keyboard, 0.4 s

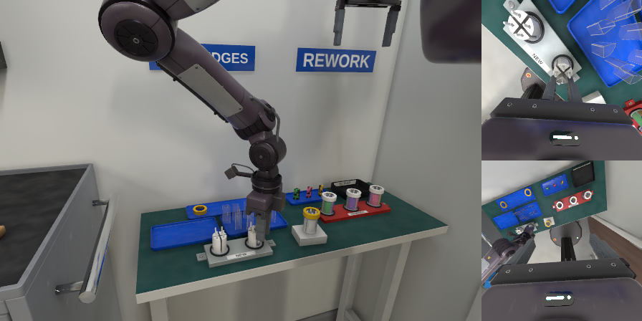R 287 -57 683, 0 100 0, 100 0 8, 110. L 61 386 548, -1 100 1, 46 0 89, 20. Base. Camera 439, 1 34 94, 100 -2 0

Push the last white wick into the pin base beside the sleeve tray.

L> f9 x2
